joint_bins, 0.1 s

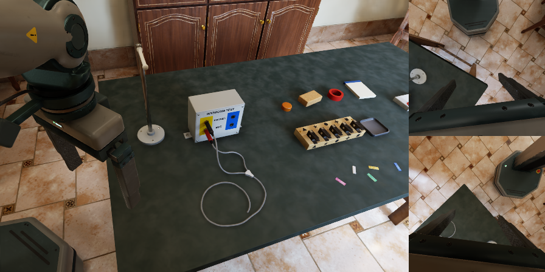R joints 18 129 -24 133 118 -64 22, 321 -492 205, 0 0 -100, 0 100 0, 128. L joints 95 9 -85 86 -86 96 -102, 600 -51 160, 0 0 -100, 0 100 0, 128. Torso joints 587. Camera 189 -752 583, 61 32 -72, 51 -86 5

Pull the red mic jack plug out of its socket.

127 127 126 124 130 128 130 237 128 128 128 128 128 128 128 255 128
